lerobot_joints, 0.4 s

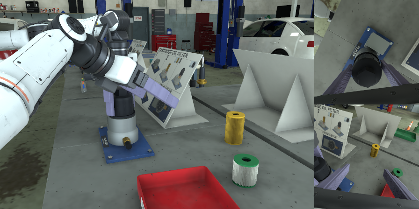R joints 59 67 -48 129 -129 68 47, 549 -246 197, 80 17 -58, 21 -98 0, 109. L joints 93 -7 -80 51 -94 99 -4, 529 -57 120, 0 0 -100, 88 47 0, 88. Torso joints 348. Camera 265 -755 361, 47 83 -30, 87 -49 -1
{"right_j1.pos": 59.0, "right_j2.pos": 67.1, "right_j3.pos": -47.5, "right_j4.pos": 129.0, "right_j5.pos": -129.4, "right_j6.pos": 68.2, "right_j7.pos": 46.5, "right_grip.pos": 85, "left_j1.pos": 92.8, "left_j2.pos": -7.1, "left_j3.pos": -79.9, "left_j4.pos": 50.9, "left_j5.pos": -94.0, "left_j6.pos": 99.4, "left_j7.pos": -4.3, "left_grip.pos": 69, "t1.pos": 348.3}

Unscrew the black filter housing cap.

{"right_j1.pos": 59.3, "right_j2.pos": 67.0, "right_j3.pos": -47.4, "right_j4.pos": 129.0, "right_j5.pos": -129.0, "right_j6.pos": 68.5, "right_j7.pos": 46.4, "right_grip.pos": 85, "left_j1.pos": 93.0, "left_j2.pos": -7.5, "left_j3.pos": -79.6, "left_j4.pos": 50.6, "left_j5.pos": -94.5, "left_j6.pos": 99.9, "left_j7.pos": -59.1, "left_grip.pos": 69, "t1.pos": 346.2}
